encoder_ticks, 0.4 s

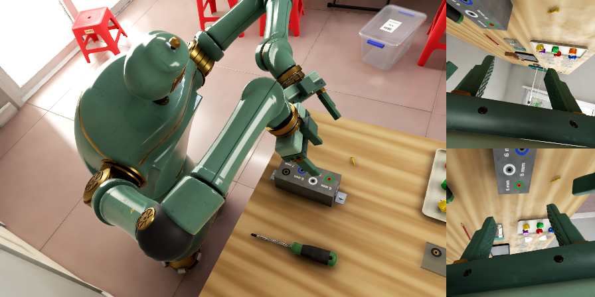R joints 151 20 -90 98 -118 102 -142, 637 -26 161, 46 11 -88, -17 99 3, 70. L joints 152 49 -104 130 77 -58 84, 632 89 138, 71 -46 -53, 52 85 -4, 70. Torso joints 13. Camera 712 -436 781, -37 48 -79, 91 37 -19
3767,2278,1022,3158,711,3207,431,70,3782,2609,870,3528,2928,1385,3006,70,13

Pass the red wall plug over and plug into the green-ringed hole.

done
